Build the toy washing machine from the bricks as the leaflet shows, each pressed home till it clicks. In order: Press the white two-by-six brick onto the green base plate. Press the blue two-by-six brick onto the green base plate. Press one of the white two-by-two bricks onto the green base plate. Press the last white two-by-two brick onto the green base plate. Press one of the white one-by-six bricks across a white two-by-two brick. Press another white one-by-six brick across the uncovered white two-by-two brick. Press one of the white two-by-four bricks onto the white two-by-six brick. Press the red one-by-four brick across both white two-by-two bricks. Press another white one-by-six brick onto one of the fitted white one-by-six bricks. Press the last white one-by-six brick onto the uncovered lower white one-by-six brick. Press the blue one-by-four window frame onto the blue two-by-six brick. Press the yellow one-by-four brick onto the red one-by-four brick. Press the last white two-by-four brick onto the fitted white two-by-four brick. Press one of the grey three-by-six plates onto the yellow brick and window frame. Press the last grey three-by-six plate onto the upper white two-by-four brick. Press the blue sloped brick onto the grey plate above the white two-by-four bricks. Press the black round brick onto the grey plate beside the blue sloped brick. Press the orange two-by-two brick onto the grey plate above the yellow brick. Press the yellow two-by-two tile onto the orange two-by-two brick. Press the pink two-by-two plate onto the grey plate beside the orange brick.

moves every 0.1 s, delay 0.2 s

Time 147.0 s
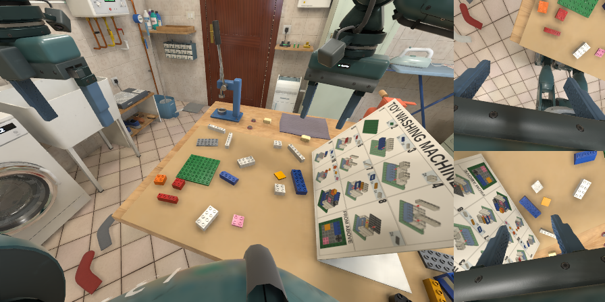C542 R552550329500600500421500562058e603514280 L430543317500600500599500483110e380500263

R554489488500526500500e523498468
R554489489500526500500e520495467
R554489489500526500500e518498469
R555491489500526500500e516502473
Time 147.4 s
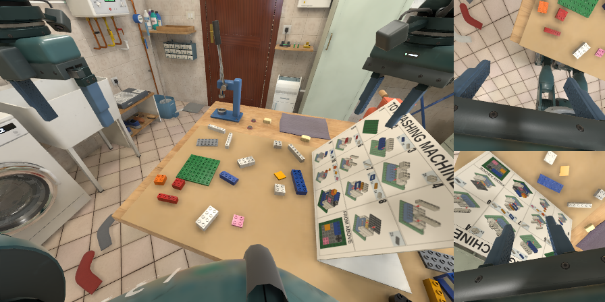C542 R575545324499600500451500587048e615513266 L430543317500600500599500483110e380500262

R556494490500526499500e513501474
R555499491499526499500e511503477
R555504493500526500500e510506481
R555512495500526500500e510511484
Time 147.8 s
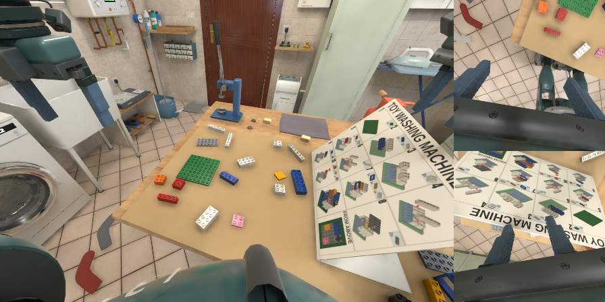C542 R598542319499600500488500599048e622513254 L430543317500600500599500483110e380500262

R553519498500526500500e508512488
R548527501500526499500
R543534504500526499500
R538541506500526500500
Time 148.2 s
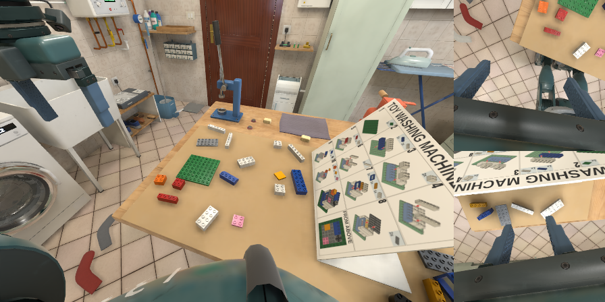C542 R621548318499600500526500597048e626517247 L430543317500600500599500483110e380500263

R532545509500526500500
R526549511500526499500
R520550512500526499500
R516552513500526500500
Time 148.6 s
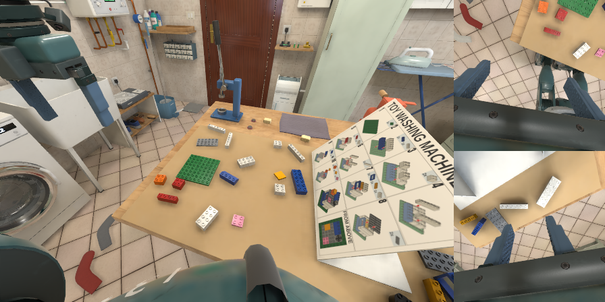C542 R636565321499600500561501580048e628523247 L430542317500600500599500483110e380500262

R514553514500526500500
R513553514500526500500
R512551514501525500500
R510544512501521499500
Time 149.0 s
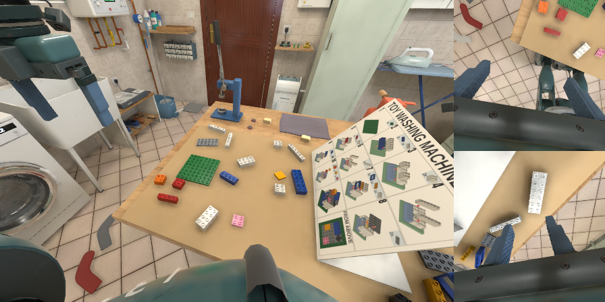C542 R643587326500600499586501551048e628529252 L430542317500600500599500483110e380500262

R508534509500516499500
R504518506500509500500
R501506502
hold
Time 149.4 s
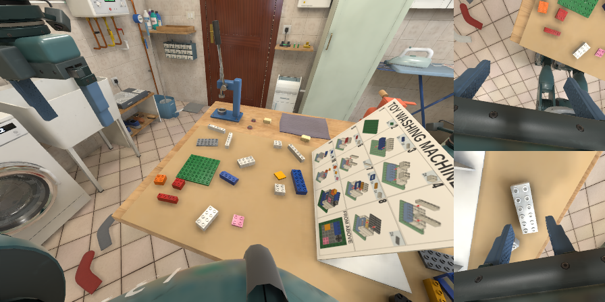C542 R647605331500600499597500525048e625536259 L430542317500600500599500483110e380500262

hold
hold
hold
R496502500500501500500
R493504500
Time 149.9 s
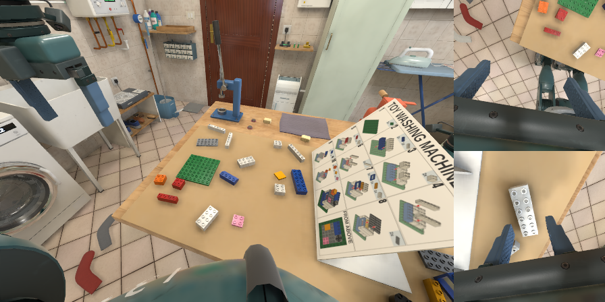C542 R647605331500600500597500524048e625537260 L430542317500600500599500483110e380500262

R494508500
R498511500
R499515500
R500517500
